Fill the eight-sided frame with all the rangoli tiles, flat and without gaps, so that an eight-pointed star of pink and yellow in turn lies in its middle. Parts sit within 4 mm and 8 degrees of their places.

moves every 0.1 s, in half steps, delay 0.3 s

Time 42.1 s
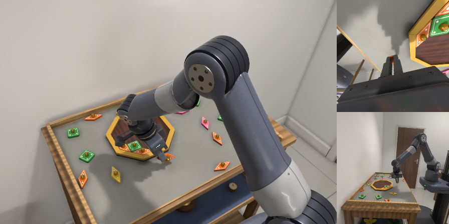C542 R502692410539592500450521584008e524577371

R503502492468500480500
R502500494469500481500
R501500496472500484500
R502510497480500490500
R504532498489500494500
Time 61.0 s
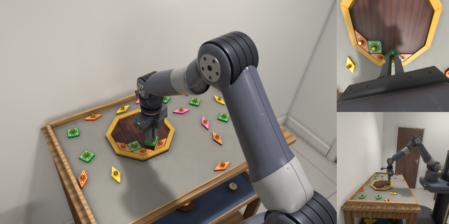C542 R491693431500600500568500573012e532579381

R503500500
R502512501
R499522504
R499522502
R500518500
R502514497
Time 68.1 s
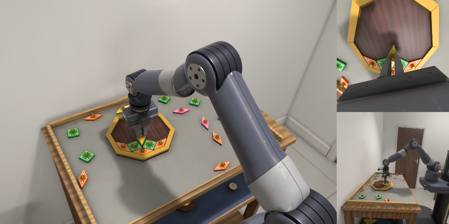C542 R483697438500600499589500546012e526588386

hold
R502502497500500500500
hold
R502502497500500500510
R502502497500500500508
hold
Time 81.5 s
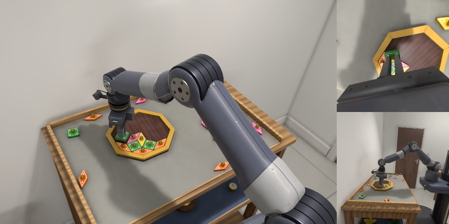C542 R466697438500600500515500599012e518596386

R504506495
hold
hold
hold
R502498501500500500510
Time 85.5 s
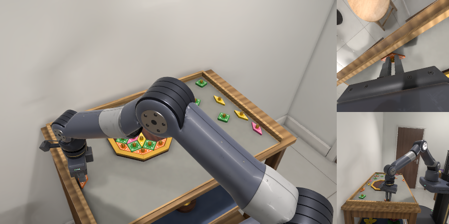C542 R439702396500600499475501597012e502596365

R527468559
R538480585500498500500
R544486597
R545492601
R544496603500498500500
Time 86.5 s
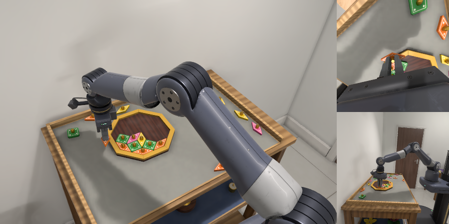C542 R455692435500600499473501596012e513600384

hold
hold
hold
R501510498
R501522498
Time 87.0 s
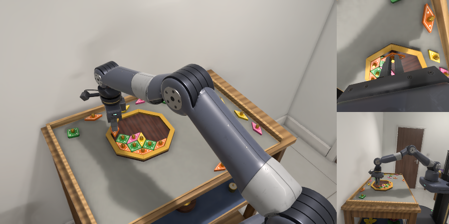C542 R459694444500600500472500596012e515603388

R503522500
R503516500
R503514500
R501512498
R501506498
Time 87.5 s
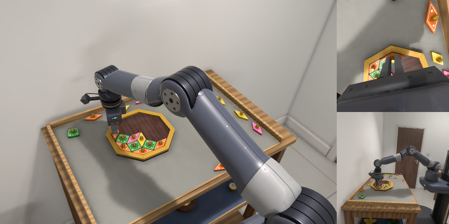C542 R459698444500600500472500596012e514606389

hold
R503498500
hold
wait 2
R503498500500500500510
R503498500500500500508
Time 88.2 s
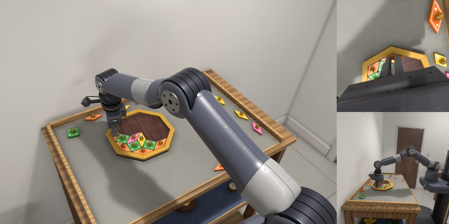C542 R459700443500600500472500596012e514607389

hold
hold
R501486498
R501464498
R516456502500508500504
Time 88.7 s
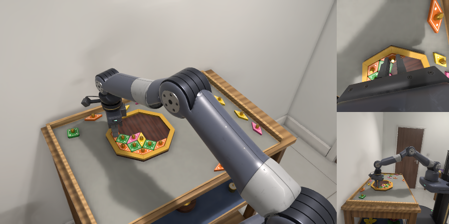C542 R459700444500600500472500596020e514607389

R544470509500520500500
R571486517500528500500
R586492519500532500500
R595494521500534500500
R597496522500534500500
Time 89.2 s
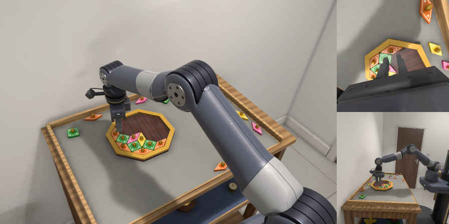C542 R465693445500600500481500598024e517601388

R595498521500534500500
R595500521500534500500
R595500521500534500500
R597500522500536500500
R597502522500536500500
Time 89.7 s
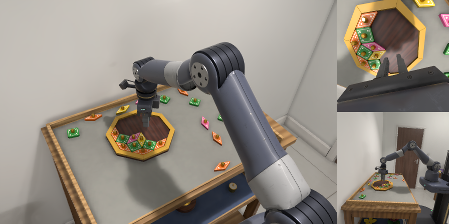C542 R490692451499600500513500599024e530590391

R595504521500534500500
R597504522500534500500
R596504519500534500500
R596506519501534498500
R597508522501536498500
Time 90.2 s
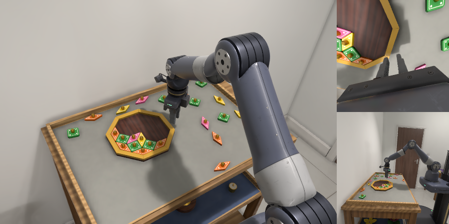C542 R518694458499600500548501588024e546585395

R586510519498534499500
R567510514500530500500
R544508509500522500500
R520502503
hold
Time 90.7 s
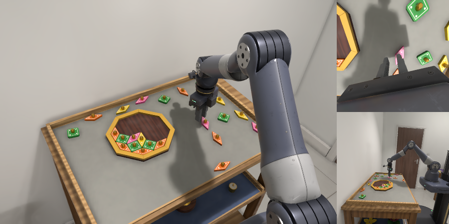C542 R541696463499600500573501569024e557585399

hold
hold
hold
R500516497
R500532497
R501528498
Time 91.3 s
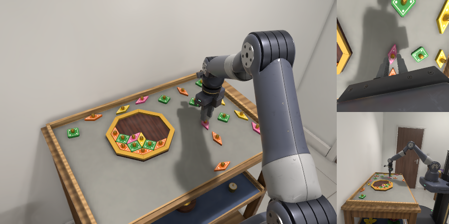C542 R544697464499600500576501566024e558585399

R500510500
hold
R501500498
R501500498500500500484
hold
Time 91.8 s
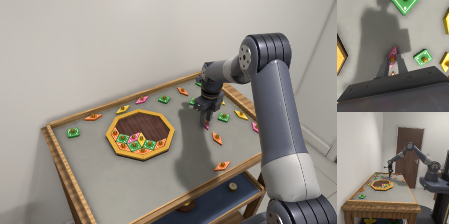C542 R544702464499600500575501566024e558588401

R501498498
hold
R501492498
R501468498
R495446496500498500500
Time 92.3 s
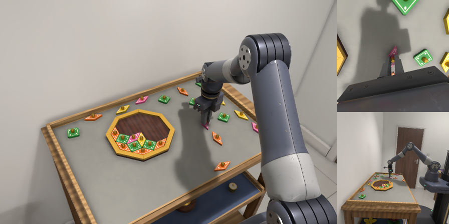C542 R544702464499600499575501566012e558588401

R473452486500488500500
R446470475500476500500
R423482465500470500500
R411486461500468500500
R408490459500468500500
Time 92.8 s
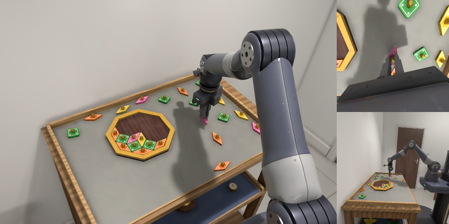C542 R538693461499600499569501572012e555583397

R408494459500468500500
R408496459502468501500
R405500459500466503500
R408504459499468502500
R411506461500468500500
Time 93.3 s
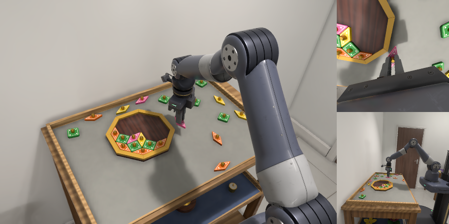C542 R515691452500600500547500588012e545581391

R425510467500470500500
R446510475500476500500
R471508485499484502500
R492500497
hold
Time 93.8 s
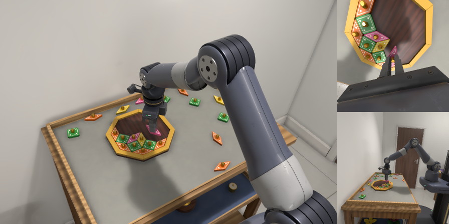C542 R492693442500600500520500598012e533583387

hold
R503512500500504500500
R504522501500506500500
R504524501
R503518500502502501500
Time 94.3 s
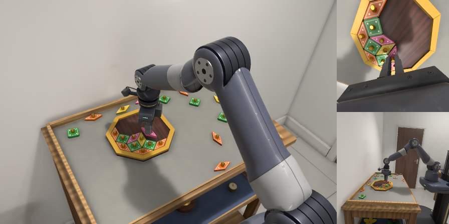C542 R490694441500600499516501599012e531585387

R501514498502500501500
R501510496500496500500
R500506497
hold
hold
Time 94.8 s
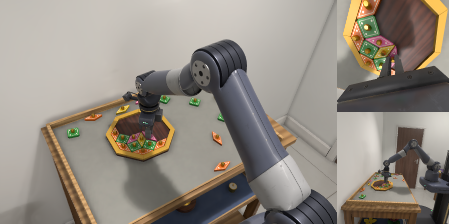C542 R490700441499600499517501599012e530588389

R501498498500500500510
R501498498500500500508
hold
hold
R504494498
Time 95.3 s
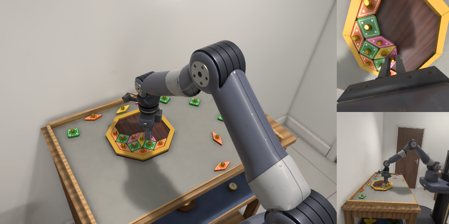C542 R490700441500600499516501599021e529588389

R504476498
R507458501502502501504
R531462512502514501500
R561478522500526500500
R587490532498532499500
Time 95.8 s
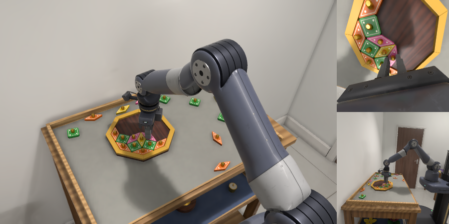C542 R490697441500600499516501599020e530587388

R599494536500534500500
R603496540500536500500
R605496538500536500500
R605498538500536500500
R603500537500534500500
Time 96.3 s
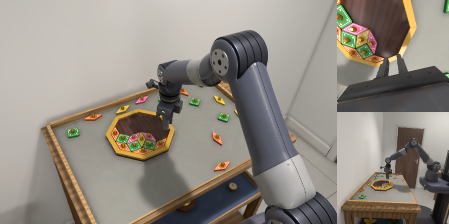C542 R512692450499600500544501590024e542581391

R605502538501534498500
R605502538501536498500
R603502537500536500500
R605504538500536500500
R602504539501534498500
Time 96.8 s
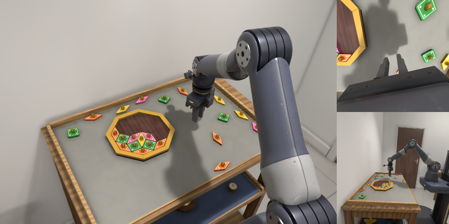C542 R540693460499600500571501571024e557582396

R600506537501534498500
R602508539500536500500
R602510539500536500500
R584510529500532500500
R561508519501526498500
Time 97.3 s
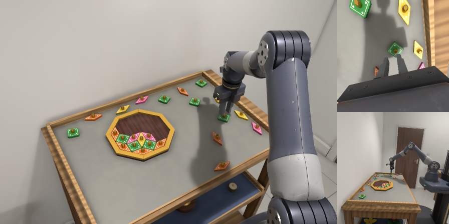C542 R568695471499600500590501543024e571587402

R534504511501516498500
hold
hold
hold
hold
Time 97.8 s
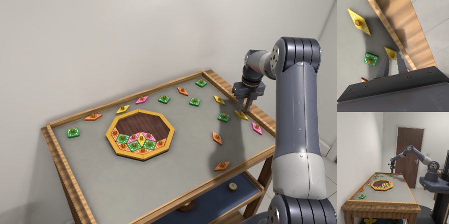C542 R582697476499600500597501525024e578592406

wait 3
R498516499
R498532499
R500528497
R500510497
hold
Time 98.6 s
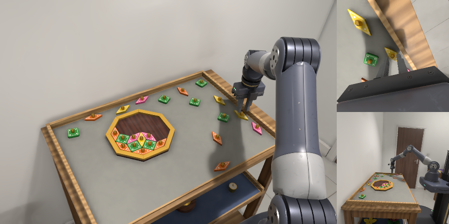C542 R582698476499600500597500525024e578592406

hold
R501500498500500500484
hold
hold
hold
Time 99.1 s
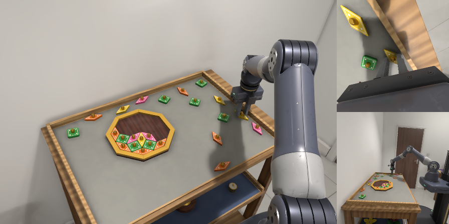C542 R581702476499600500597501525024e578594407

R498492499
R498468499
R495446496
R473452489500492500500
R444474481500482500500
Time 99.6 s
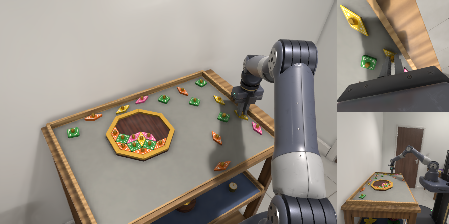C542 R581702476499600500597501525012e578594407

R420488476500476500500
R407490473500476500500
R401492471500476500500
R404492471499476502500
R404492471499476502500
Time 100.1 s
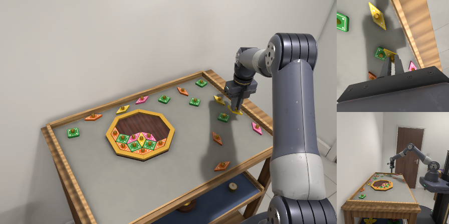C542 R568693472500600500593500538012e569586402

R402494470500474500500
R404494471502476501500
R404496471500476503500
R404498471499476502500
R404498471500476500500
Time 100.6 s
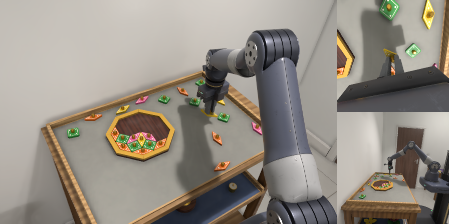C542 R541691465500600500581500558012e556583397

R401498471500474500500
R405498472500476500500
R405500472500476500500
R405500472500476500500
R401502471500474503500
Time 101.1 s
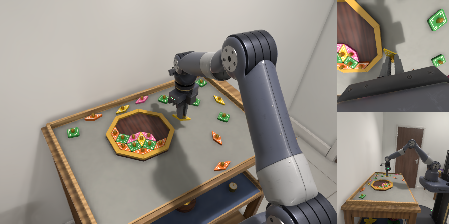C542 R517691458500600500567500574012e545584394

R404504471500476503500
R404504471500476500500
R408506472500476500500
R423506475499478502500
R445506483500482503500
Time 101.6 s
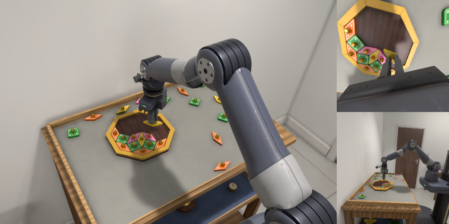C542 R491691451500600500549501587012e532589391

R469504491502488501500
hold
hold
hold
hold
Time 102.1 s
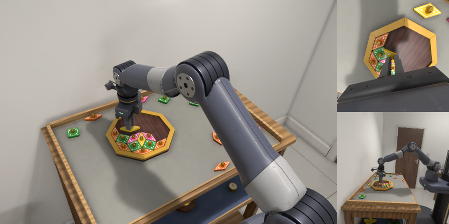C542 R472693445500600500532500595012e522595389

hold
R504498501
hold
R504498501
hold
hold
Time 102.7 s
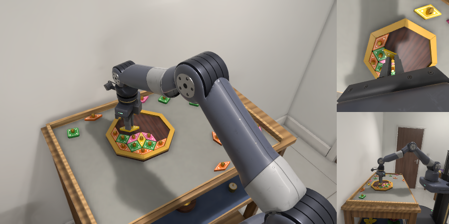C542 R472693446500600500532500595012e522595389

R503512500
R503524500500498500500
R503524500
R501516498
R501514498500502500500
R502512497
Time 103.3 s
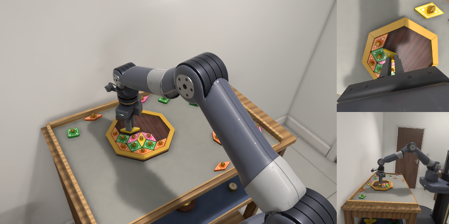C542 R473697446500600500531500595012e521597390

R501506498
R501500498
hold
hold
R501498498500500500510
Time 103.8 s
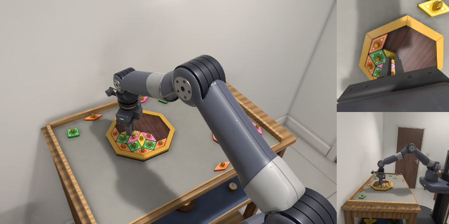C542 R473700446500600500532500595012e521599390

R501498498500500500508
hold
hold
R503486500
R503464500
R519458505500500500504
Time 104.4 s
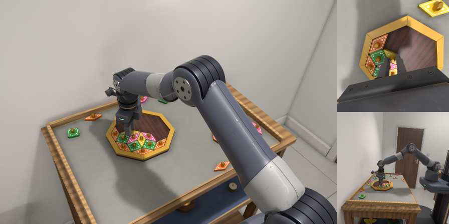C542 R472700445500600500532500595020e521599390

R547472511
R574486519
R593492527
R601494530
R602496529
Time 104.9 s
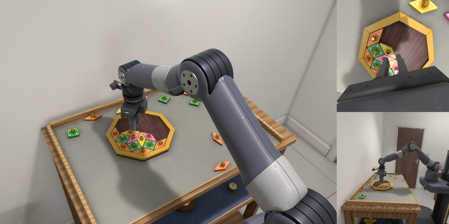C542 R479693447500600500532500595024e524594390

R604498530
R602498529500500500500
R605500531
R604500530
R602502529
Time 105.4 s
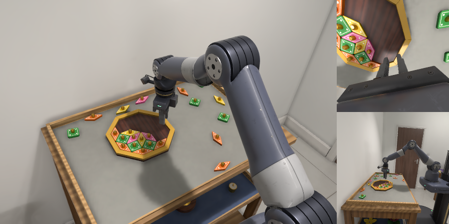C542 R506693455500600500532500595024e538587393

R605504528
R600504527
R602506529
R604506530
R604508530
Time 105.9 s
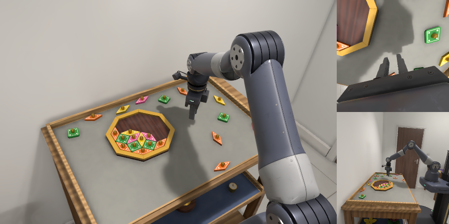C542 R536694464499600500532500595024e554585398

R592510526
R575510520
R547508511
R520502503
R504498501
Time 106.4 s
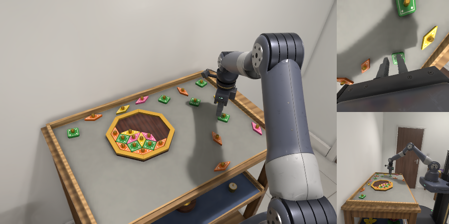C542 R559696471499600500532500595024e565588402

hold
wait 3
R498498496
hold
hold
hold
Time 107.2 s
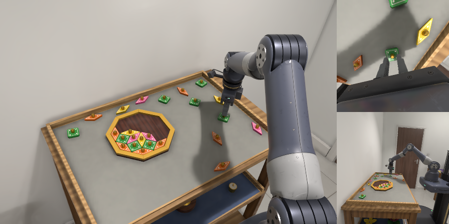C542 R564697473500600500532500595024e568589404

R498516499
R498532499
R501526498
R501510498
R501502498
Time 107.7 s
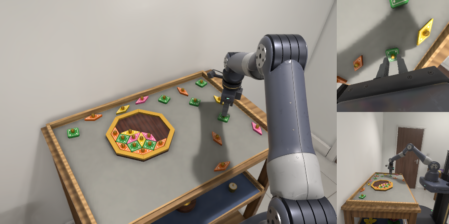C542 R563699472500600500532500595024e568591405

hold
hold
R501498498500500500484
hold
hold
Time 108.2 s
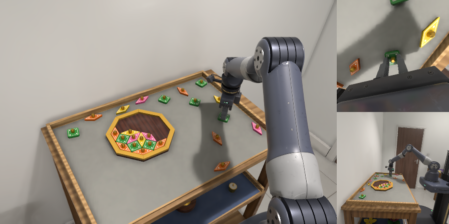C542 R563702472500600500532500595024e568592406

hold
R500494497
R500468497
R495446496500500500490
R473452486500508500500
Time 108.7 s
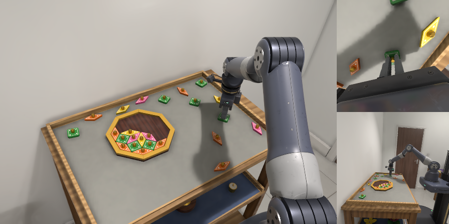C542 R563702472500600500532500595012e568592406

R445472473500518500500
R423482463500522500500
R410486456500524500500
R407490453499524502500
R407492453499524502500
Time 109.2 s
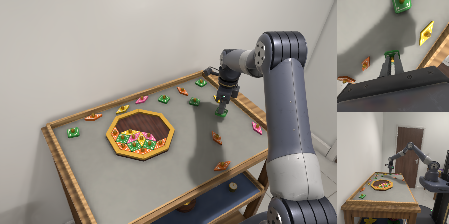C542 R557693470500600500538500593012e565586401

R406494455500524500500
R406498455500524500500
R409500454502524501500
R407500453500524503500
R407504453499524502500
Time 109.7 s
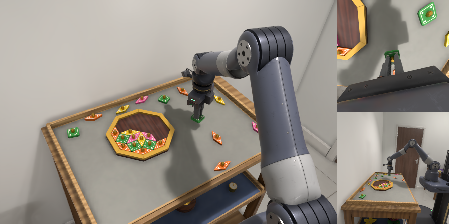C542 R532691458500600500558500582012e553581394

R409508457500524500500
R424510464500522500500
R445508473499518502500
R472506484499512502500
hold
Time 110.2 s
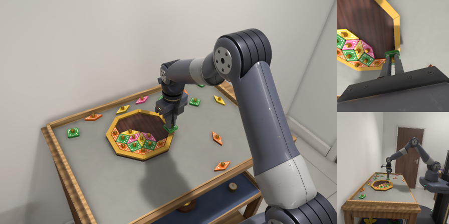C542 R507692446500600500575500566012e540581388

hold
hold
hold
hold
R503498500
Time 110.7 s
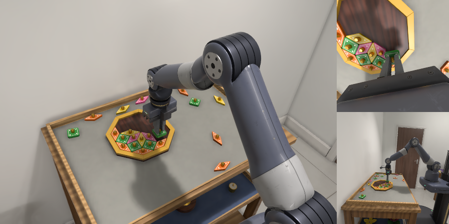C542 R499694442500600499581501559012e536582387

hold
R503498500
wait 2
R502510501502502501500
R502522504
R502524501
R501518498
R501514496
R501512496500498500500
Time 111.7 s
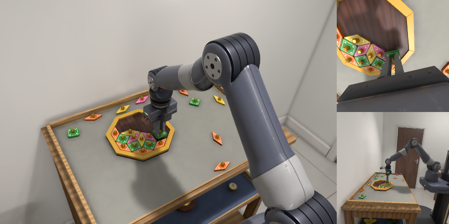C542 R499697443499600500581501558012e535584389

hold
R502500497
hold
hold
R501498498500500500510
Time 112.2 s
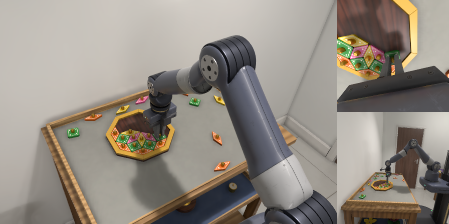C542 R499700442499600500581501559012e534585389

R501498498500500500508
hold
hold
R503496500
R503476500
